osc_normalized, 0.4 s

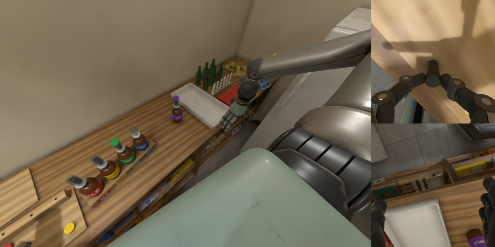R 360 -502 1097, 0 -1 -100, 0 100 -1, 126, tips 0 -75 145, 23 74 147, 0 74 147, -23 74 147. L 342 558 924, -1 0 -100, 87 -49 0, 17, tips 0 18 145, 23 -98 134, 0 -17 146, -23 -98 134. Base. Camera 117 -39 1656, 52 -32 -79, -52 -85 0

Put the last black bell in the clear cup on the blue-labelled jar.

[0.000, 0.000, 0.000, 0.000, 0.000, 0.000, -1.00, 0.000, 0.000, 0.000, 0.000, 0.000, 0.000, 0.000, 0.000, 0.000, 0.000, 0.000, 0.000, 0.008, -0.016, 0.086, 0.000, 0.000, 0.000, 0.97, 0.000, 0.000, 0.000, 0.000, 0.050, 0.032, 0.000, 0.000, 0.000, 0.000, 0.030, 0.020, 0.000, 0.000, 0.000]
